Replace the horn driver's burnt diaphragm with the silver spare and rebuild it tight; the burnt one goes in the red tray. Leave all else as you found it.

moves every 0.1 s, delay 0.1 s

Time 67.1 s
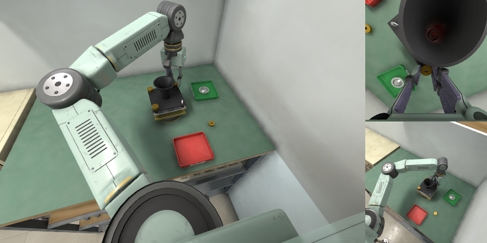C552 R491597385500600500403500524025e436554316 E485552

R500499500500445500500
R500499500500442500500
R500499500500442500500
R500499500500443500500
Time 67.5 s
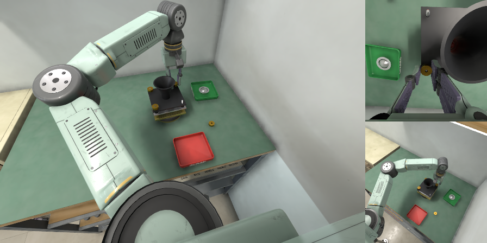C552 R491597385500600500413500450024e436551315 E485552

R500499500500442500500
R500499500500443500500
R500499500500443500500
R500499500500442500500
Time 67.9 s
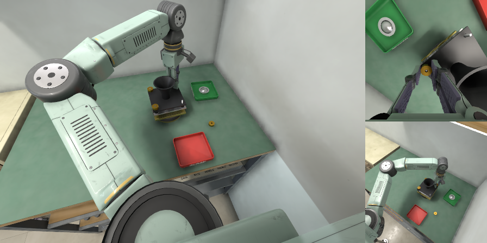C552 R491597386500600500477500403024e437546314 E485552

R500499500500442500500
R500499500500442500500
R500499500500442500500
R500499500500442500500
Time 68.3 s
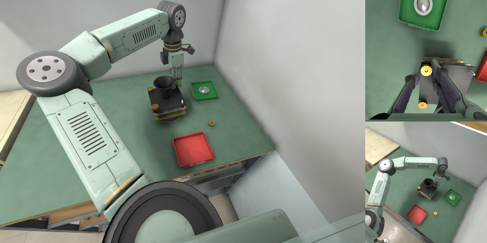C552 R491597386500600500556500417024e437542313 E485552

R500499500500442500500e500500500
R500499499500442500500
R500499499500442500500e500498499
R500499499500442500500e500502501
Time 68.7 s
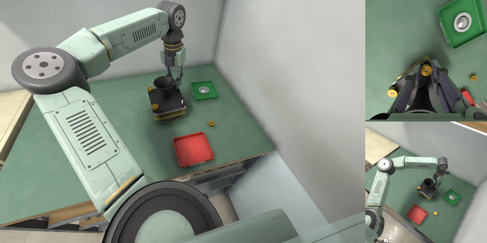C552 R491597385500600500599500486024e438540312 E485552

R500499499500443500500
R500499499500442500500e500502501
R500499499500442500500e500503502
R500499500499442500500
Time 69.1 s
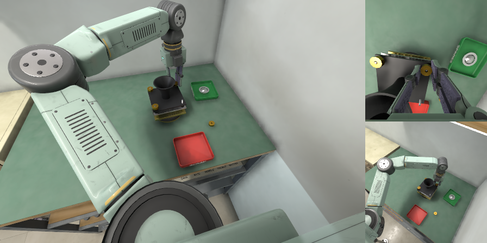C552 R491596385500600500578500563024e437541312 E485552

R500499500500442500500e501499501
R500499500500443500500e500501501
R500499500500442500500
R501499500500446500500
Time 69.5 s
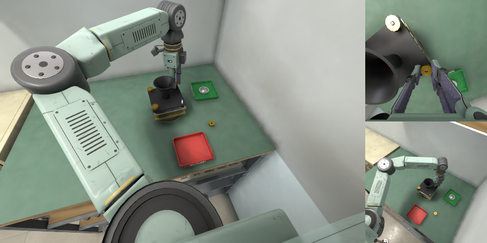C552 R491596385500600500507500600024e438540312 E485552

R500499500500465500500
hold
hold
hold
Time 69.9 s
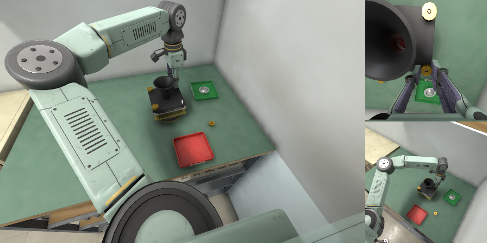C552 R491596385500600500466500594024e438538312 E485552

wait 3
R500498499
hold
hold
R500498499500502500510
R500498499500508500507
R500498500499526500500
R500498501498544500500
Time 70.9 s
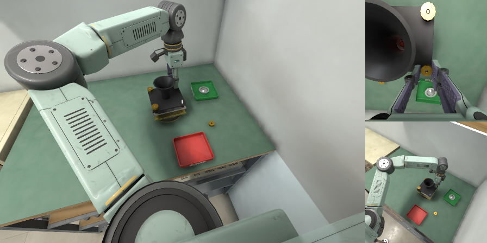C552 R491596385500600500475500597031e438539312 E485552

R500501501497554500500
R500501500497557500500
R500500500498556500500e501515508
R500500501498557499500
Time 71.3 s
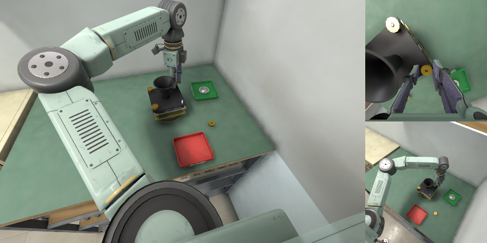C552 R491596385499600497539503592031e439542314 E485552

R501501501498557498500
R500501500498557498500
R500500499499557498500
R500500500499556498500
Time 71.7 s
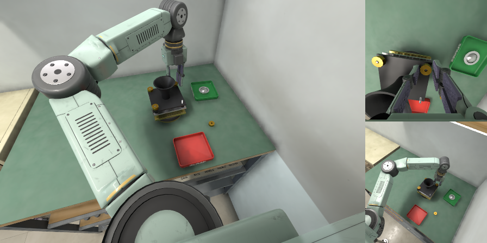C552 R491596385498600495597503525031e439549317 E485552

R500500500499556498500
R500500500498556497500e501498500
R500500500498556497500
R500500500499556498500
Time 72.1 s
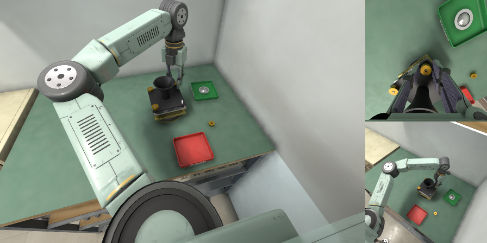C552 R491596385498600495584499447031e439549317 E485552

R500500500499556497500
R500500500499557497500e500495499
R500500500499556497500
R500500500499557498500
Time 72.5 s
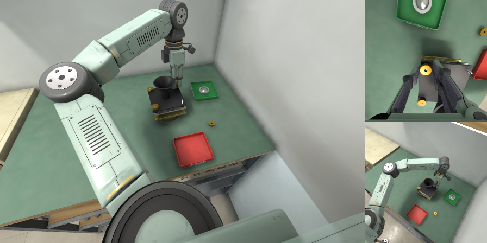C552 R491596385498600495521496402031e438550317 E485552

R500500500499557498500
R500500500499557498500e501494499
R500500500499557497500
R500500500500557497500
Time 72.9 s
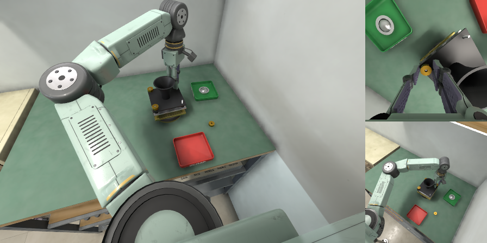C552 R491596385497600496443495418031e438550317 E485552

R500500500501556497500
R500500500501556498500
R500500500501557498500
R500500499501553498484
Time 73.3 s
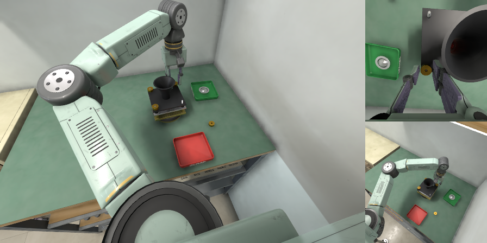C552 R491596386499600498401499486031e437554317 E485552

R500500499501536499500
R500500500501514500500
R500500500500483500500
R500500500500457500500
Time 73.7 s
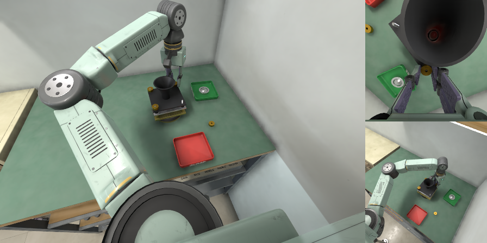C552 R491596385500600500403500524025e436555317 E485552

R500500501500445500500
R500500501500443500500
R500500501500442500500
R500500500500442500500
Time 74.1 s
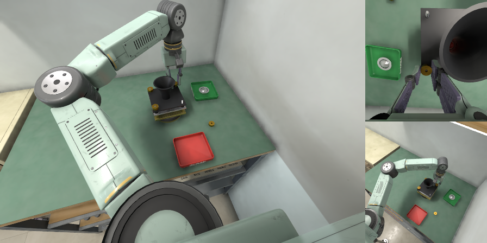C552 R491596385500600500414500449024e436552316 E485552

R499500500500443500500
R499500500500443500500
R499500500500442500500
R499500500500442500500e502486496
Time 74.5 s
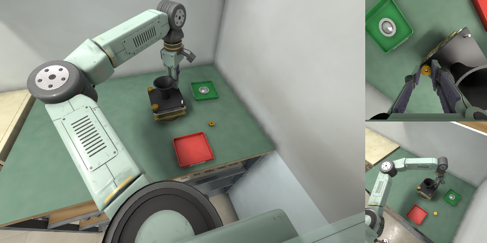C552 R491596385500600500468500405024e436549315 E485552

R499500500500442500500
R499500499500443500500
R499500499500442500500
R499500499499442500500
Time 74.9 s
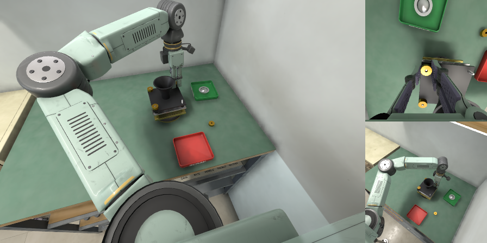C552 R491596386501600500556500417024e437542313 E485552

R499500499499442501500e501498500
R499500499499442501500
R499500498499442500500
R500500498500443500500e499501500
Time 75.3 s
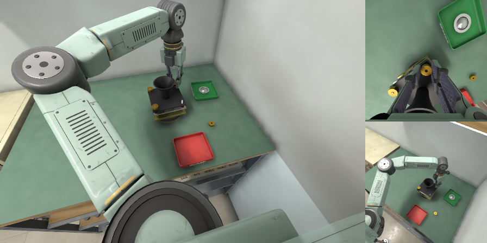C552 R491596386500600500599500486024e438539312 E485552

R500499498500443500500
R500499498499443500500e500500500
R500498498499442500500e500503501
R500498499500441500500
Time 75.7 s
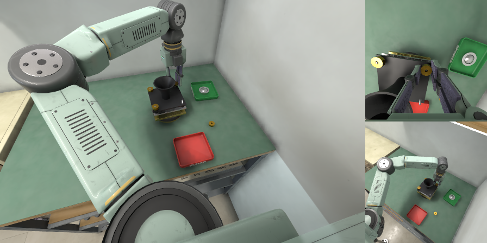C552 R491596385500600500578500563024e437541312 E485552

R501498499500442500500e500501501
R501497499500443500500e500503502
R501499500499442500500
R501499500499447500500
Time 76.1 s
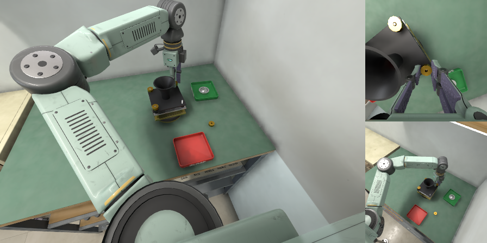C552 R491595385500600500506500600024e438540312 E485552

R501499500500466500500
hold
R500500499500498500500
hold
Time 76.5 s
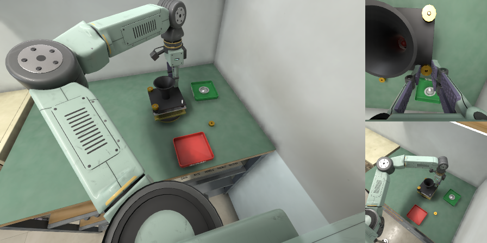C552 R491595385500600500466500594024e439538312 E485552

hold
R500492500
R501485501
R502477503
R503473506500503500500
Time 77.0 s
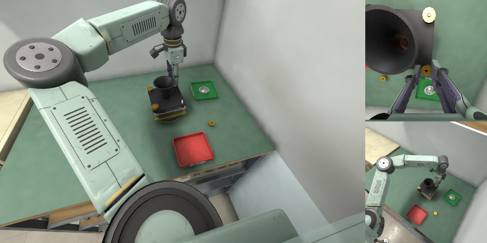C552 R491591385500600500466500594024e440536312 E485552

R504466504500518500500
R506463498500536500500
R515472490500549500500
R524486483500554500500
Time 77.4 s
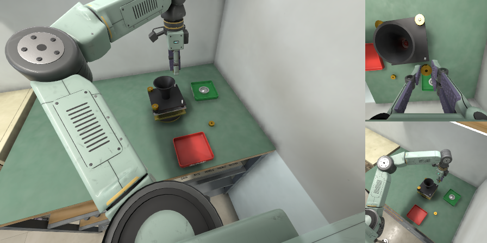C552 R493577386500600500500500600024e443533313 E485552

R529505480500556500500e498514507
R529519479500556500500
R527527480499555500500
R528528480499555500500
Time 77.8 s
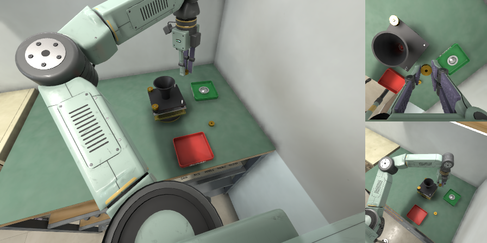C552 R505580378499600500572500570024e442539316 E485552

R527528481500555499500
R526529482500555499500
R525531482499556499500
R524532483499555500500
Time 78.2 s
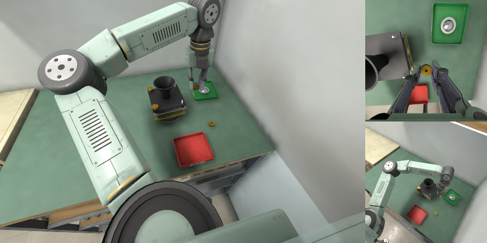C552 R516592370500600500600500498024e443549320 E485552

R520536485500556500500
R516538488500555500500e504532510
R511539492500553499500
R507537496500547499500
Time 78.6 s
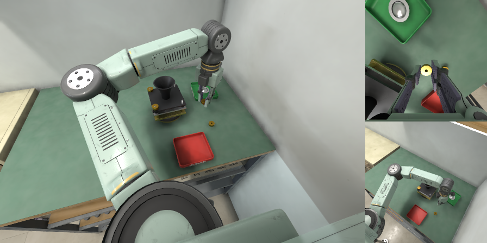C552 R524607364500600500569500427024e444561324 E485552

R502530498500528500500
R501523499500511500500
R500515500
R500509500500500500514
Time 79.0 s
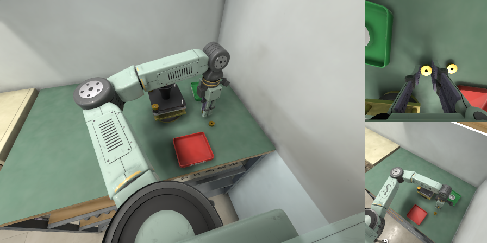C552 R525618363500600500540500408024e444567325 E485552

R499504500
hold
R500500500
hold
